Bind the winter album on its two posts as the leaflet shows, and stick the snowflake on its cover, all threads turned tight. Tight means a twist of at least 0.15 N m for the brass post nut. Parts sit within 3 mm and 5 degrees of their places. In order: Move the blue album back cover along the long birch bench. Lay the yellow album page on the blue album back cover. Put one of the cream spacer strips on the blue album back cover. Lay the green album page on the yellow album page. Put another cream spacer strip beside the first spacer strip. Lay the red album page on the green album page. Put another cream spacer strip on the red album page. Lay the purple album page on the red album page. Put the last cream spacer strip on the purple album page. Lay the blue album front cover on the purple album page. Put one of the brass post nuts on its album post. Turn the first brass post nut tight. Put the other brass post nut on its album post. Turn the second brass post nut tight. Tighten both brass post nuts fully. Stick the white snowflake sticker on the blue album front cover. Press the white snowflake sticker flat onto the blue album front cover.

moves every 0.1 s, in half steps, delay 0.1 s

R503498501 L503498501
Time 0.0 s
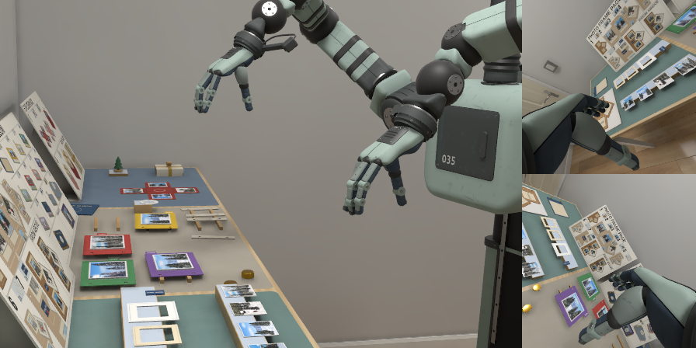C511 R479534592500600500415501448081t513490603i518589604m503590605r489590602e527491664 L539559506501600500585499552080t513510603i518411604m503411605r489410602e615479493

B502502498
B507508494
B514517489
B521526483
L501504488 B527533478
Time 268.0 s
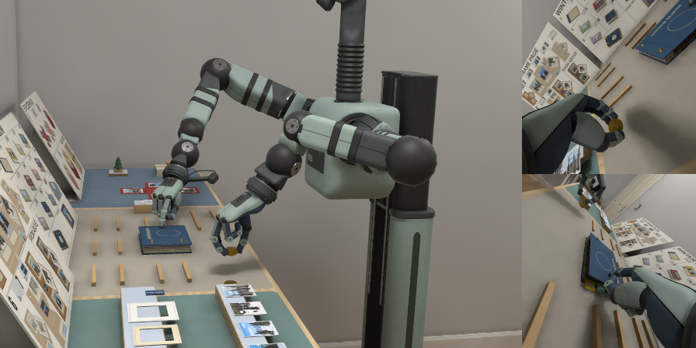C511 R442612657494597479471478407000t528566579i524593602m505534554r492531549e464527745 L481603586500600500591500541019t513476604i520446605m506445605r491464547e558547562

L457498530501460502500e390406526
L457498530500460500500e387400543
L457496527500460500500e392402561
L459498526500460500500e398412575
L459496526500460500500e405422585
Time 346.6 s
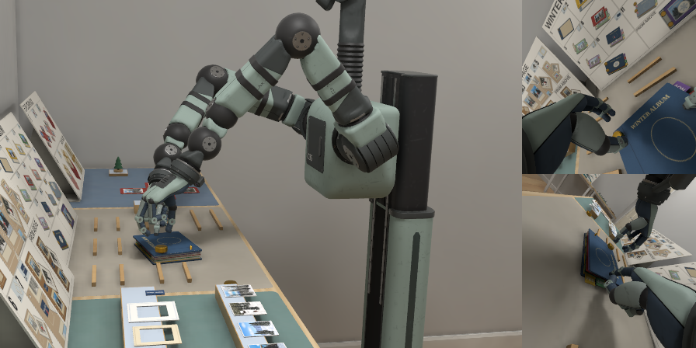C511 R438612643497598479488478403000t528566579i525595601m505534554r492531549e462531732 L444600604500600500582500557037t512485605i520436606m505436605r491466555e512499617

L501500502500462500500
R503518510i498481505 L499498503500462500500
Ri498480505 L501498502500462500500
L501500502499462498500
Ri498479505 L501500502499462498500
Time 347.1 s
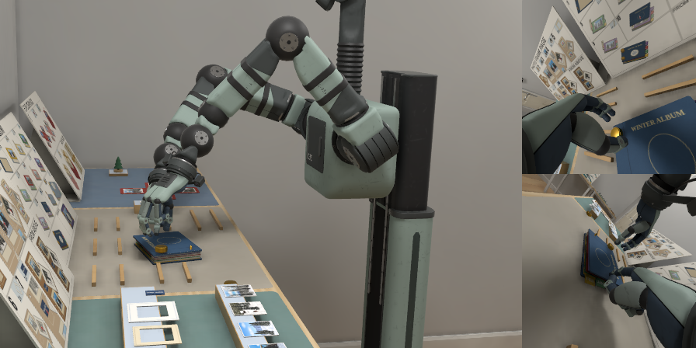C511 R439612643497598479488479403000t528566579i525595601m505534554r492531549e462531732 L444600604500600500557500582037t512485605i520436606m505436605r491466555e507501626

L501498502500464500500
L501498502502464499500
Ri497478506 L500498500502462499500
L500500500500462500500
Ri497478505 L501500502500464500500
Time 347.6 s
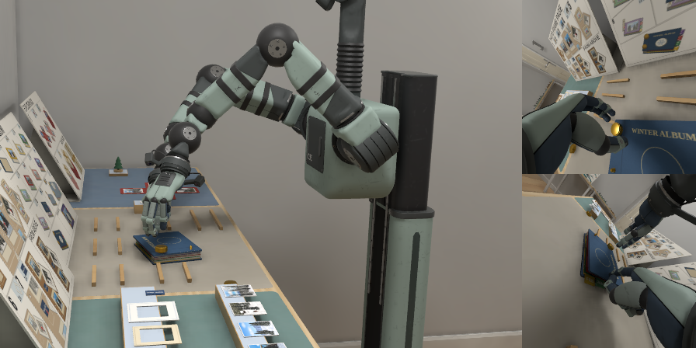C511 R439612643497598479488478403000t528566579i524594602m505534554r492531549e462531732 L444599604500600500527500596037t512485605i520436606m505436605r491466555e502505631

L501500502500464500500
Ri497478505 L501498502500462500500
L501500502500466500500
L501500502500470500500
L500500500500476500500
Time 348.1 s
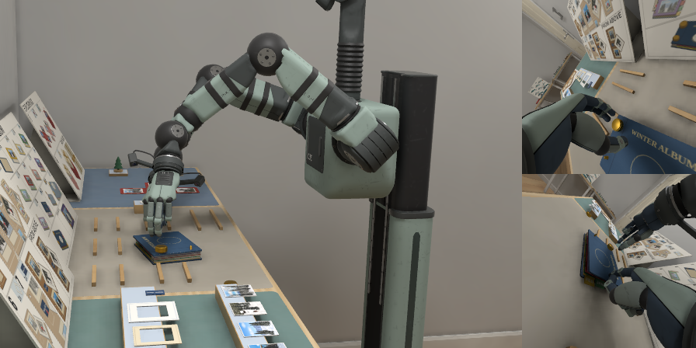C511 R439612643497598478488478403000t528566579i524593602m505534554r492531549e462531732 L444599604500600500495500600037t512485605i520436606m505436605r491466555e498510634

Ri498478505 L500498500500484500500
L500498500500492500500
Ri498478504
hold
hold
L501500502
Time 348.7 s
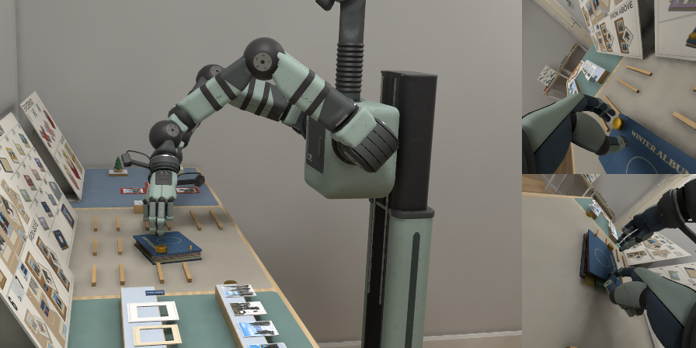C511 R439612643497598478488478403000t528566579i524593602m505534554r492531549e462531732 L444599604500600500488500599037t512485605i520436606m505436605r491466555e496511635

hold
hold
L500500504
Ri497478504
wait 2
R502520513 L505504493
L508508485
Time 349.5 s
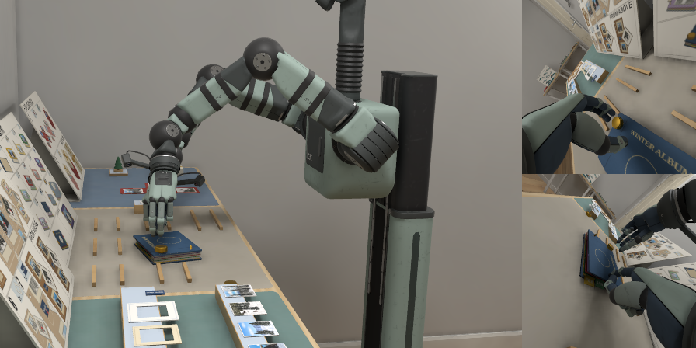C511 R439612643497598478488478403000t528566579i524593602m505534554r492531549e462531732 L444599604500600500488500599037t512485605i520436606m505436605r491466555e496511635

L511512477499498498500
L515516475
Ri498478505 L512522479
L509524487
L505524493
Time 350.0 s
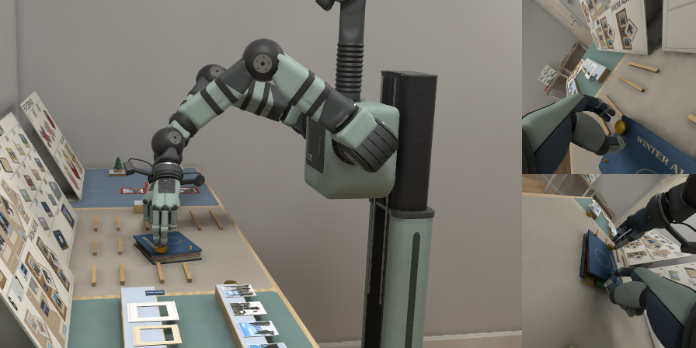C511 R439612643497598479488478403000t528566579i524593602m505534554r492531549e462531732 L447604599500600500487500599037t512485605i520436606m505436605r491466555e496513631

Ri498477504 L502520499
L501512502
hold
Ri497478504 L501500502
hold
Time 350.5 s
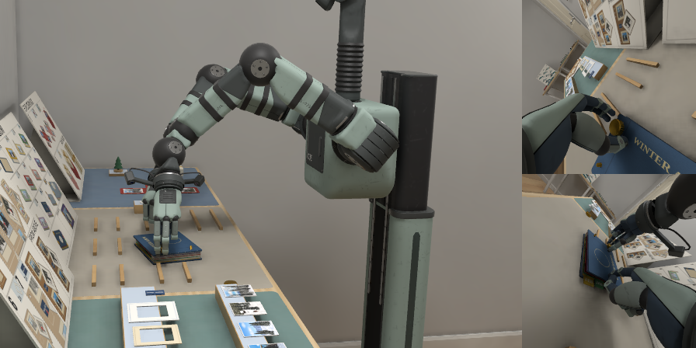C511 R439612643497598478488478403000t528566579i525592602m505534554r492531549e462531732 L447607598500600500487500599037t512485605i520436606m505436605r491466555e495514630

Lt500496500i500503500m500502500
Lt500493500i500506500m500506500
Lt500490500i500509500m500509500
Lt500489500i500510500m500511500
Lt500500499i500506500m500506500
Lt500498499i500504499
